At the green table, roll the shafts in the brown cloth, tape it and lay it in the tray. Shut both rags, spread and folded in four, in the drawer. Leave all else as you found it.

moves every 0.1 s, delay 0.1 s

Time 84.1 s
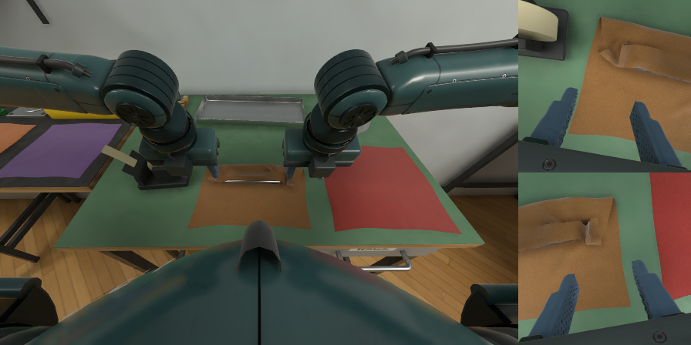C550 R524581315500597526600499500055e599524300 L469582316500597526600500498055e395519296 E500550

R498502506499489499500 L502502506499511501500
R496502508499485499506 L503502508499515501500e500501500
R495502510498483498500 L504502510498517502500e501500501
R495503511498482498503 L504503511498517502505
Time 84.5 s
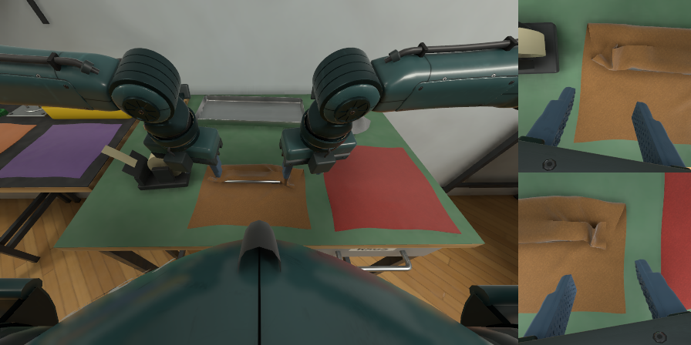C549 R523582319498597524598497520061e599526301 L470582319503597524597502478059e395520296 E500550

R495503510498482499500e500501500 L503503510498518502500
R495502510498482499500 L504502510498519502500
R496502510498482498500 L504502510498518502500
R496503510498482498505 L504503510498518502505
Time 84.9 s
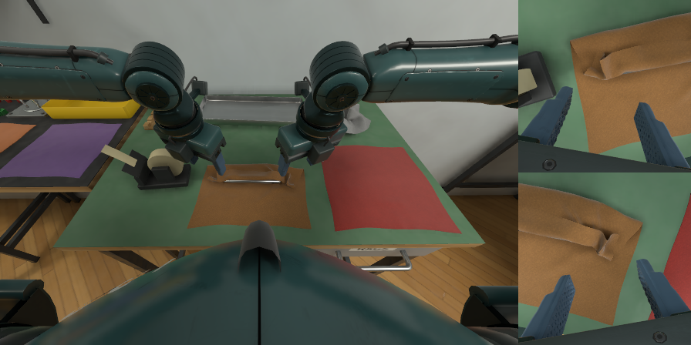C550 R521582323494598520589496546064e598526301 L472583324506598519588504452064e396522297 E500550

R495503510498482498500 L504503510499518502500
R495503510498482498500 L504502510499518501500
R496502510498482499500 L503502510498518501500
R496502510498482499505 L503503510498518502505e504501504
